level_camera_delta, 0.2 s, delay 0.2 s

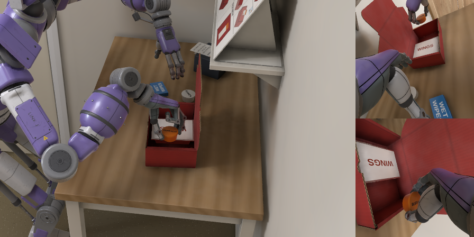R 20 988 1164, 26 88 -40, 84 0 55, 39, tips 15 18 124, 24 72 125, 6 73 126, -10 42 56. L 0 978 1501, 0 100 0, -46 -1 89, 96, tips 15 24 117, 21 -118 117, 4 -118 119, -13 -119 115. Base. Camera 1892, 3 63 78, 100 -4 0

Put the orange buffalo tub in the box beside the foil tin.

R522519524500500500485t501511499i499494499m500494499r500499500 L500500500500500500500t501500500i500499499m500500500r500500500
